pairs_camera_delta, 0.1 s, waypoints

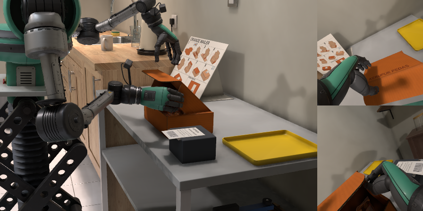R 71 -29 1373, 76 13 64, 64 3 -76, 0, tips 17 34 125, 22 49 125, 5 50 123, -12 54 121, -28 48 110. L 30 -172 1521, -11 99 3, -87 -8 -49, 68, tips 15 -7 125, 21 -90 126, 4 -89 125, -12 -91 122, -27 -90 109. Base. Camera 1249, 0 -96 -26

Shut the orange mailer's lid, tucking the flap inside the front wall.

R: position x=+0 y=+3 z=+1 rotation rx=-0.6 ry=-0.6 rz=+0.4 grip=-1 thumb thumb_x=-2 thumb_y=+16 thumb_z=-5 index index_x=-2 index_y=-10 index_z=-4 middle middle_x=+0 middle_y=+0 middle_z=+0 ring ring_x=+0 ring_y=+0 ring_z=+0 | L: position x=+4 y=+22 z=-29 rotation rx=+2.3 ry=+3.4 rz=+8.3 grip=+3 thumb thumb_x=+0 thumb_y=+3 thumb_z=+0 index index_x=+0 index_y=+1 index_z=+0 middle middle_x=+0 middle_y=-1 middle_z=+0 ring ring_x=+0 ring_y=+0 ring_z=+0 little little_x=-1 little_y=-3 little_z=-1 | base forward=+0 left=+1 turn_left=+0.0
